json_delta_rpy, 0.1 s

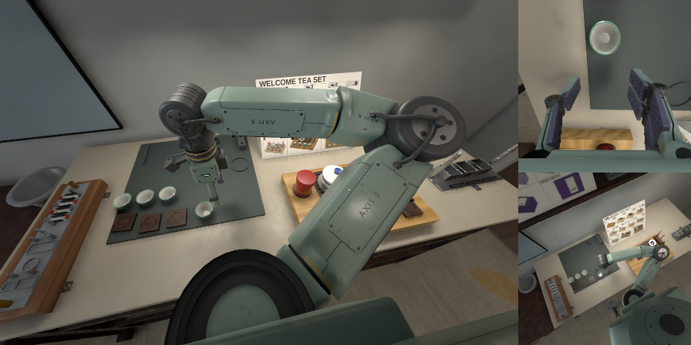R 520 52 125, 0 -1 -100, 100 1 -1, 67. Base. Head -11 50. Camera 231 -15 529, 63 -12 -77, -19 -98 0

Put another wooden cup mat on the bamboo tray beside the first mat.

{"arm": {"position": {"x": 0.1, "y": 23.3, "z": -3.6}}}
